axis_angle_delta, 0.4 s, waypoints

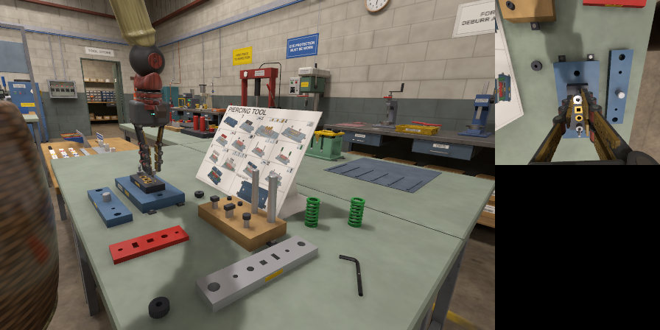R 480 80 984, 3 10 -99, -96 27 0, 17. Base. Camera 58 -518 1178, 81 53 -26, 55 -83 2

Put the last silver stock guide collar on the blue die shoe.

position: 0.0 0.0 -0.8; gripper: 0.9
